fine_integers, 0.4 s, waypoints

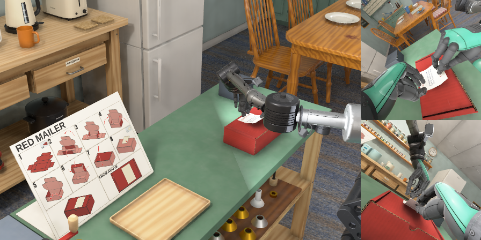R 502 -6 929, 78 -4 -62, 62 -4 78, 0, tips 15 40 124, 24 51 125, 6 51 125, -10 43 56, -22 42 51. L 572 17 935, -9 0 -100, -6 100 0, 8, tips 15 -35 124, 21 -58 125, 4 -58 126, -12 -59 122, -28 -61 109. Base. Camera -76 1454 1805, 47 -72 -50, -83 -55 1
50165,-633,92913,17263,16270,7897,0,1491,3979,12378,2379,5088,12528,575,5052,12502,-1027,4314,5585,-2188,4163,5057,57165,1674,93457,888,-30471,29,809,1516,-3538,12447,2111,-5848,12517,366,-5845,12552,-1239,-5915,12180,-2787,-6089,10929,0,0,0

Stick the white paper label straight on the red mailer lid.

50160,-590,92921,17260,16274,7895,0,1512,5178,11959,2232,4546,12320,562,4448,12198,-1042,4342,5575,-2143,4163,5048,56359,-1358,90893,889,-31108,-34,835,1553,-3518,12445,2110,-5854,12517,358,-5875,12551,-1241,-5913,12182,-2703,-6133,10930,-1,7,-2
